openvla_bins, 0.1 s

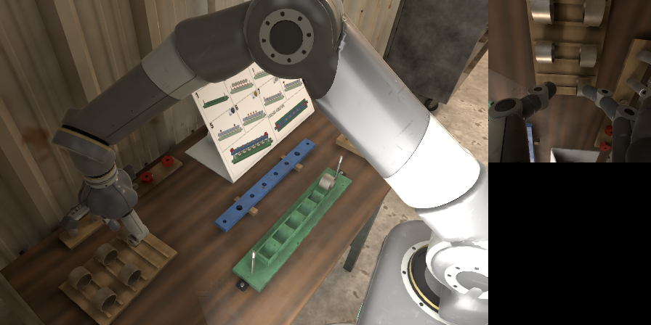R -263 149 844, 0 70 72, -81 -42 41, 40, tips 0 -33 176, 30 122 160, 0 30 178, -30 125 157. Base. Camera 816, 2 -70 -72

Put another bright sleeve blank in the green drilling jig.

117 134 128 127 127 128 66 128 128 128 128 128 128 128 128 128 128 128 128 128 128 128
